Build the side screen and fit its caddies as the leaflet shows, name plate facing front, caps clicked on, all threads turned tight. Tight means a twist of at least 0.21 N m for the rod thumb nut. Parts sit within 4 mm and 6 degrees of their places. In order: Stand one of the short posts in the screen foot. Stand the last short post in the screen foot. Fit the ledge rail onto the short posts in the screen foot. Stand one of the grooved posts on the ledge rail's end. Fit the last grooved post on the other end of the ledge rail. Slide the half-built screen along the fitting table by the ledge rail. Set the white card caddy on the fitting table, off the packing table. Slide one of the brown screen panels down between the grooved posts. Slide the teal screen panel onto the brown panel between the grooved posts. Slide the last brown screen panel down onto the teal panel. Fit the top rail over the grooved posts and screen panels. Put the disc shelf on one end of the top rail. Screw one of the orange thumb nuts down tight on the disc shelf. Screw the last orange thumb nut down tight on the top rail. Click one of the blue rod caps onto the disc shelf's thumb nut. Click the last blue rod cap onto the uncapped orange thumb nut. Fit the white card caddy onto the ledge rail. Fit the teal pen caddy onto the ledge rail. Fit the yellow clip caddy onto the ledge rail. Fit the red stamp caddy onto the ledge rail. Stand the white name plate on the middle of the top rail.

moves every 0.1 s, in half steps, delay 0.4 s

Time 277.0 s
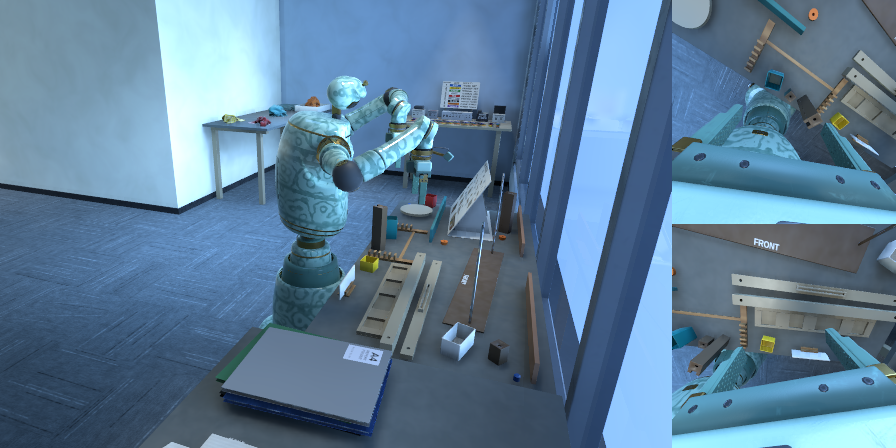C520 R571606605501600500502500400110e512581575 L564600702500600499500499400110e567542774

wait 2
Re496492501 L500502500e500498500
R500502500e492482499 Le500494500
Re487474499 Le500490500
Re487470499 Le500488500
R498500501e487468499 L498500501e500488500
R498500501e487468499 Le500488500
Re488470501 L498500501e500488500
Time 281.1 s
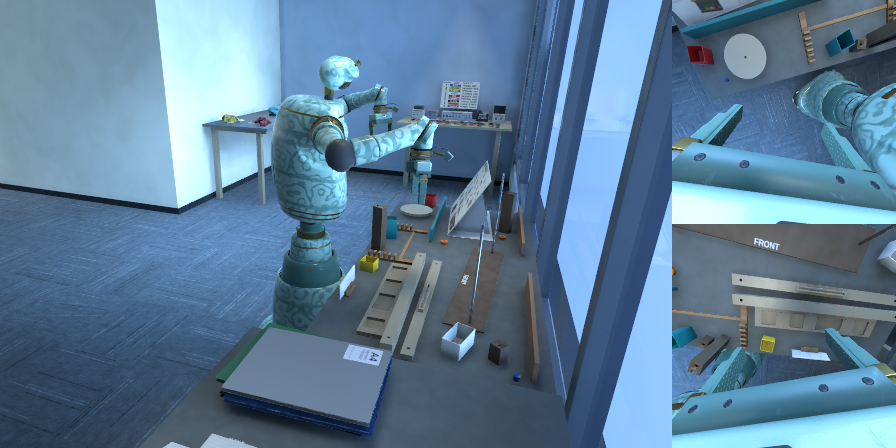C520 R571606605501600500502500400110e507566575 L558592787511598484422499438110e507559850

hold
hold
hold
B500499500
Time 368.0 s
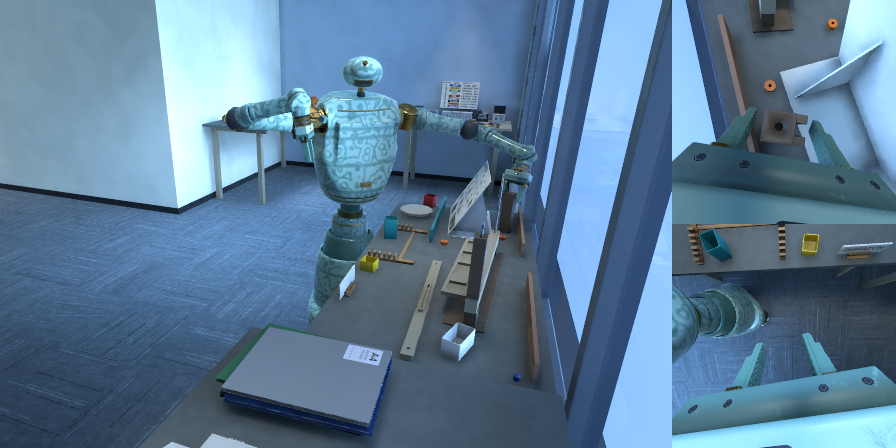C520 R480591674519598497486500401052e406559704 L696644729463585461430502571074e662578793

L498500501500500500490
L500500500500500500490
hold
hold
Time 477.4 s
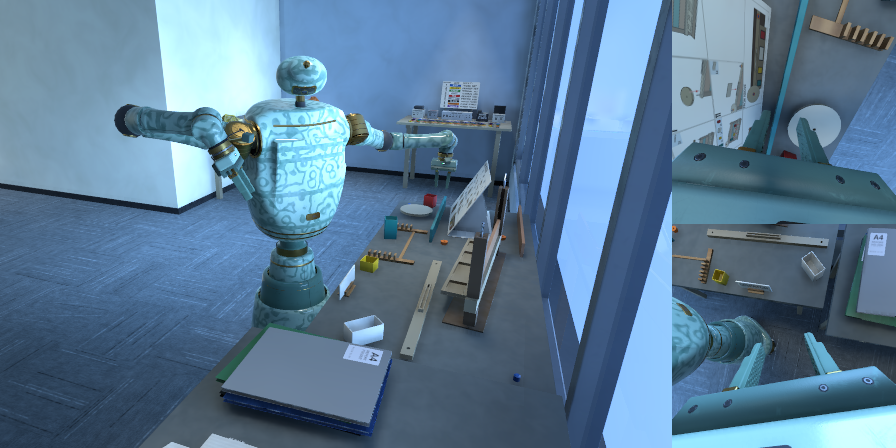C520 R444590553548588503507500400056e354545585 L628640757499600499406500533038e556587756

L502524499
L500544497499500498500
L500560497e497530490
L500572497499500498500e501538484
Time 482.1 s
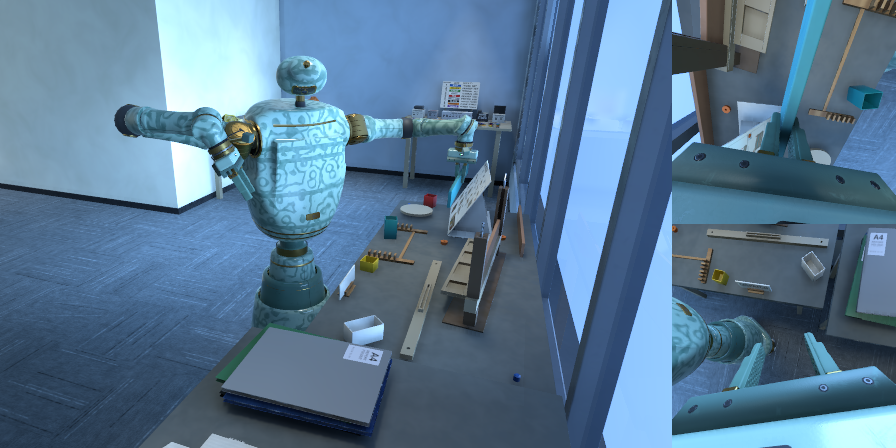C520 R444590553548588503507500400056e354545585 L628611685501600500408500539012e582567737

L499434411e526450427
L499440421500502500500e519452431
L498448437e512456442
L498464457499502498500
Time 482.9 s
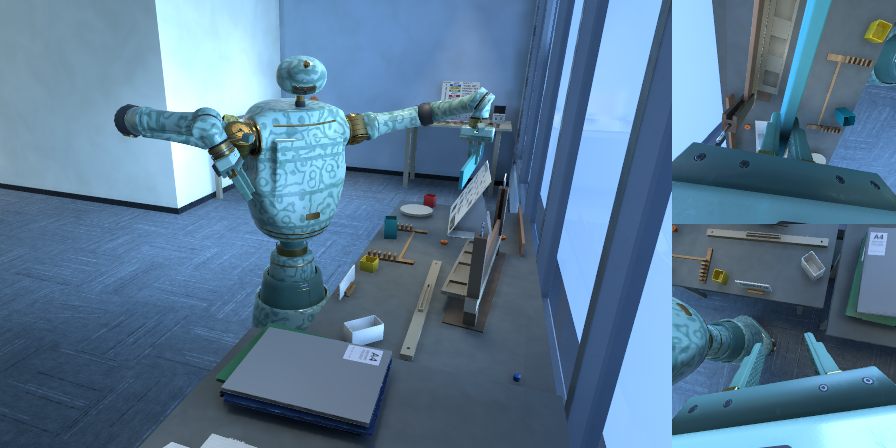C520 R444590553548588503507500400056e354545585 L627586651499600501409499541012e594551712

hold
hold
hold
L500498503
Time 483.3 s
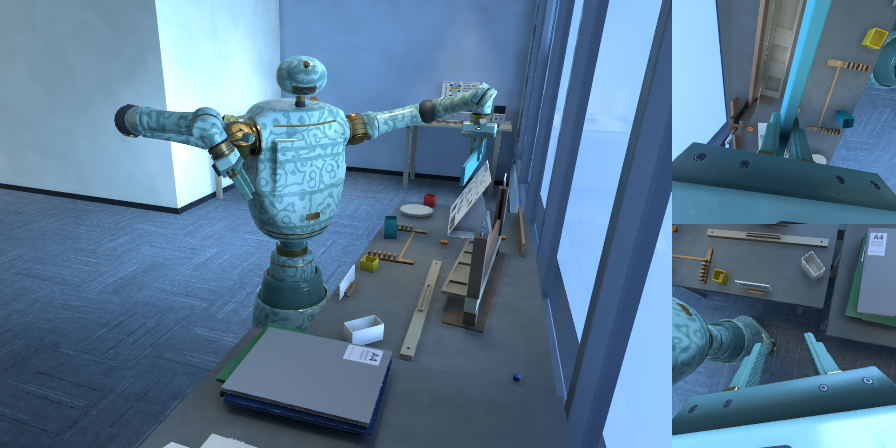C520 R444590553548588503507500400056e354545585 L627583647500600500409500542012e594548708

hold
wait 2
B501499500
B504498500
B508496500
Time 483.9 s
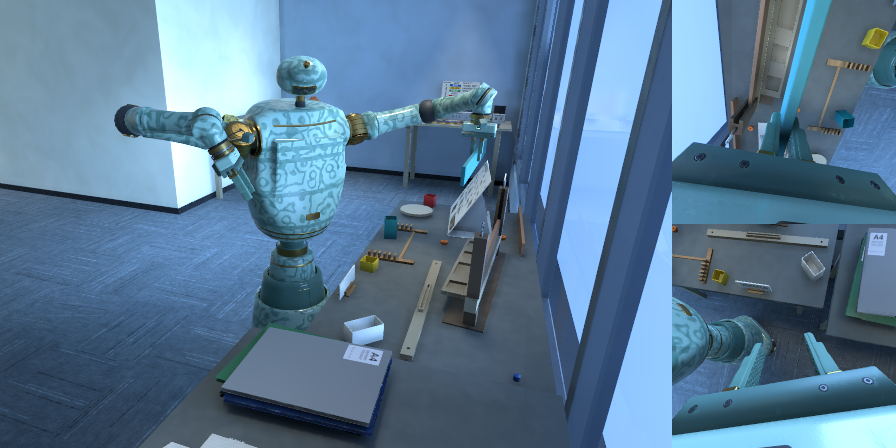C520 R444590553548588503507500400056e354545585 L627583648500600500409500542012e594548709

B513493500
B518490500
B522488499
B525486499
B528485499
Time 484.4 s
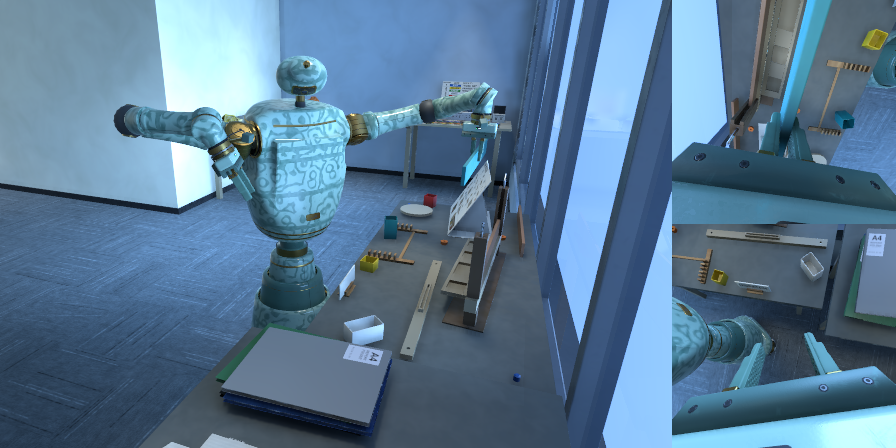C520 R445590552548588503507500400056e355545583 L628583646500600500409500542012e595548707

B530484500
B531484499
B531484499
B530484499
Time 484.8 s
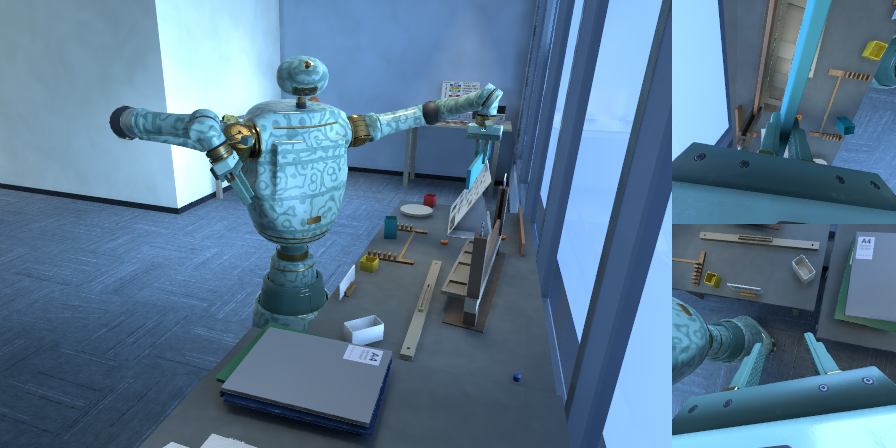C520 R446590540548588503506500400056e356545570 L629583634500600500409500542012e597548693

B528484500
B526486500
B524487499
B520489499
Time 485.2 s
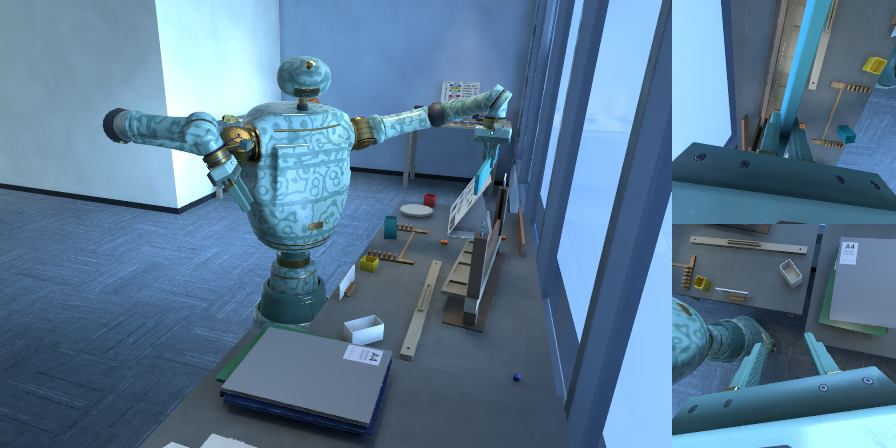C520 R448590525548588503506500400056e358545556 L631583619500600500409500542012e599548678

B516492500
B511494500
B506496500
hold
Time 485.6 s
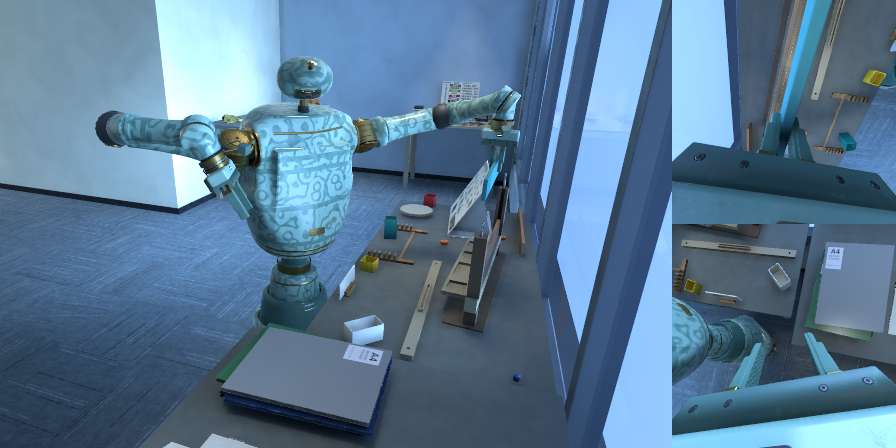C520 R449590513548588503506500400056e360545545 L633583606500600500409500542012e600548667

hold
hold
hold
hold
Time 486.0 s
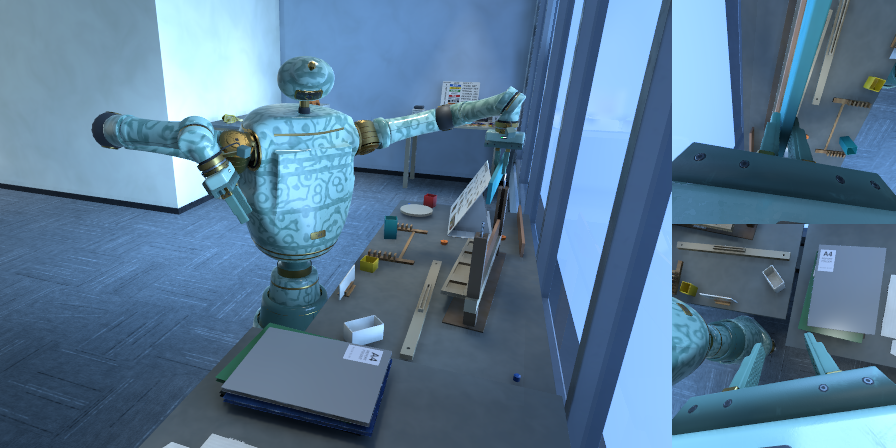C520 R450590508548588503506500400056e360545541 L634583602500600500409500542012e601548663

hold
hold
L500508500
L500522500
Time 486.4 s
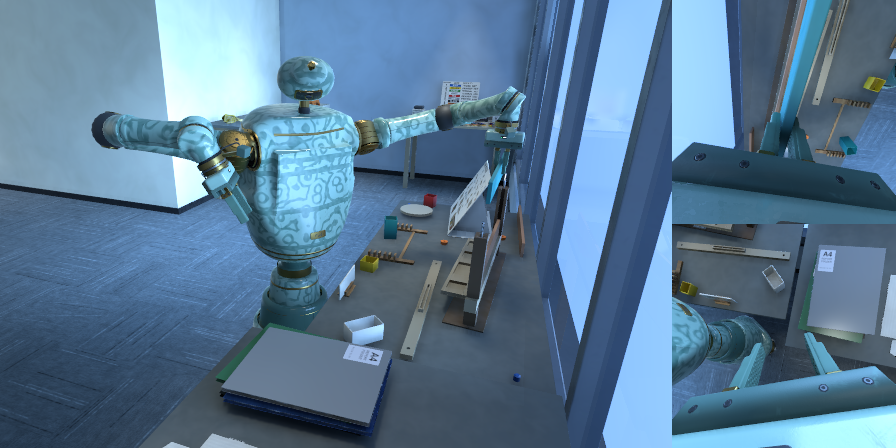C520 R450590509548588503506500400056e360545541 L634583602500600500409500542012e601548663

L500542500
L500556500
L500564500
L498564501
L498548501
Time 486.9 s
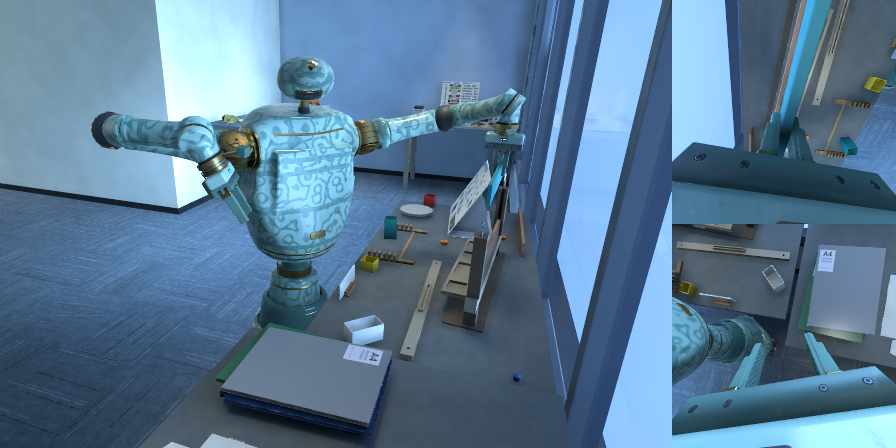C520 R450590509548588503506500400056e360545541 L634586602500600500409500542012e601551664

L500530500
L500512500
hold
L498498501
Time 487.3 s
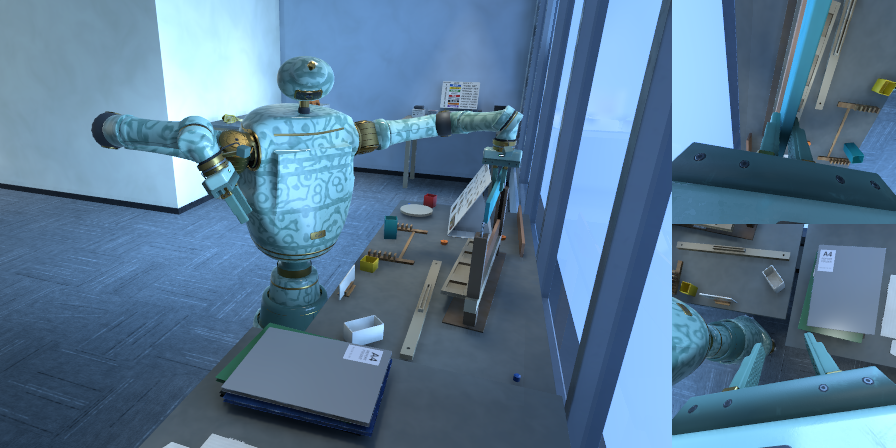C520 R450590509548588503506500400056e360545541 L634600602500600500409500542012e601556666

hold
hold
hold
L499498498
L499498496
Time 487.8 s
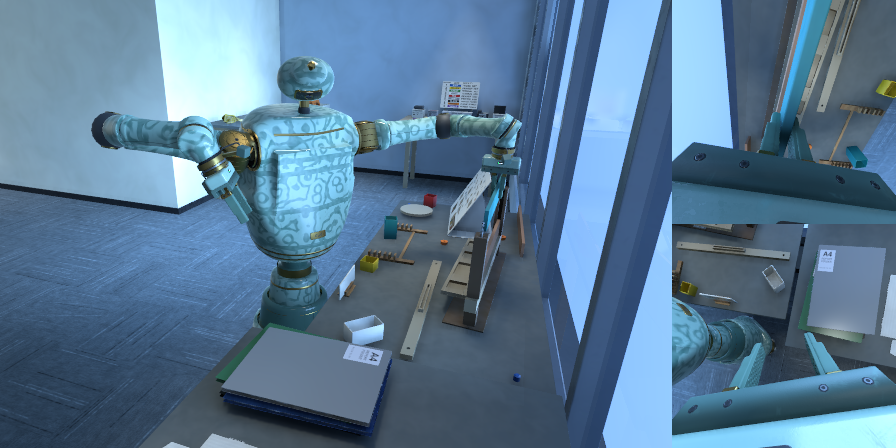C520 R450590509548588503506500400056e360545541 L634603602500600500409500542012e601556666

hold
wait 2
L498498501497502502500
L497498500494502502500
L496498498494500502500
